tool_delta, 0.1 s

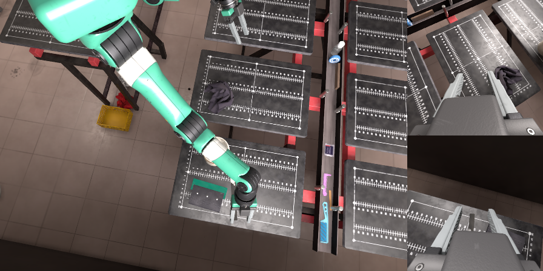R 135 925 -79, 1 84 -55, -100 0 -1, 50. L 158 832 639, 43 83 -37, -58 -6 -81, 46. Base. Camera 1117, 0 97 25, 100 0 0

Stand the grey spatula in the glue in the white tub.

R486500521 L486498521 B500500500
